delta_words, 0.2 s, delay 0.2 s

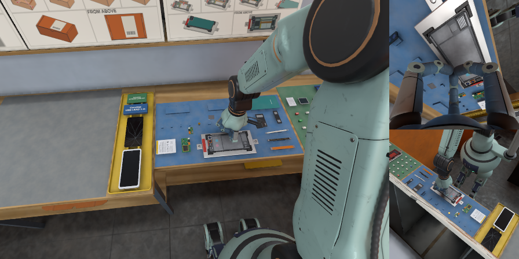R 139 623 370, 0 100 -1, -81 0 -59, 2, tips 0 -11 129, 7 4 128, -7 3 127. Base. Camera 1488, 0 85 53, 100 0 0

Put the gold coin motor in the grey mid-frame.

R left 78 away 46 tipaway 0 open 12t500496503i505504505m494505505
